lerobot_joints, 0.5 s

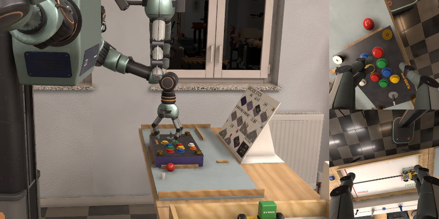R joints 28 98 125 -67 109 127, 330 -399 534, 0 0 -100, 0 100 0, 126, tips 0 -75 146, 12 74 147, -12 74 147. L joints -22 63 99 60 -73 -12, 342 507 116, 0 1 -100, -94 35 0, 56, tips 0 43 146, 12 -30 147, -12 -31 147. Torso joints 906. Base. Camera 357 -1232 649, -2 97 -23, 100 2 2
{"right_j1.pos": 28.3, "right_j2.pos": 97.6, "right_j3.pos": 125.3, "right_j4.pos": -67.1, "right_j5.pos": 108.7, "right_j6.pos": 127.2, "right_grip.pos": 100, "right_thumb_x.pos": 0.0, "right_thumb_y.pos": -74.9, "right_thumb_z.pos": 145.6, "right_index_x.pos": 11.5, "right_index_y.pos": 73.7, "right_index_z.pos": 146.7, "right_middle_x.pos": -11.5, "right_middle_y.pos": 73.7, "right_middle_z.pos": 146.7, "left_j1.pos": -21.7, "left_j2.pos": 62.9, "left_j3.pos": 99.1, "left_j4.pos": 59.6, "left_j5.pos": -72.7, "left_j6.pos": -12.0, "left_grip.pos": 45, "left_thumb_x.pos": 0.0, "left_thumb_y.pos": 43.1, "left_thumb_z.pos": 146.0, "left_index_x.pos": 11.5, "left_index_y.pos": -29.9, "left_index_z.pos": 146.7, "left_middle_x.pos": -11.5, "left_middle_y.pos": -30.6, "left_middle_z.pos": 146.8, "t1.pos": 906.4, "forward.pos": 0.0, "left.pos": 0.0, "turn_left.pos": 0.0}

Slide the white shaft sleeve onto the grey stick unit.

{"right_j1.pos": 28.4, "right_j2.pos": 97.4, "right_j3.pos": 125.3, "right_j4.pos": -67.2, "right_j5.pos": 108.9, "right_j6.pos": 127.2, "right_grip.pos": 100, "right_thumb_x.pos": 0.0, "right_thumb_y.pos": -74.9, "right_thumb_z.pos": 145.6, "right_index_x.pos": 11.5, "right_index_y.pos": 73.6, "right_index_z.pos": 146.8, "right_middle_x.pos": -11.5, "right_middle_y.pos": 73.6, "right_middle_z.pos": 146.8, "left_j1.pos": -19.0, "left_j2.pos": 44.6, "left_j3.pos": 111.0, "left_j4.pos": 41.6, "left_j5.pos": -86.4, "left_j6.pos": -17.9, "left_grip.pos": 25, "left_thumb_x.pos": 0.0, "left_thumb_y.pos": 27.3, "left_thumb_z.pos": 145.0, "left_index_x.pos": 11.5, "left_index_y.pos": -22.8, "left_index_z.pos": 145.6, "left_middle_x.pos": -11.5, "left_middle_y.pos": -22.9, "left_middle_z.pos": 145.8, "t1.pos": 906.4, "forward.pos": 0.2, "left.pos": 0.0, "turn_left.pos": 0.0}
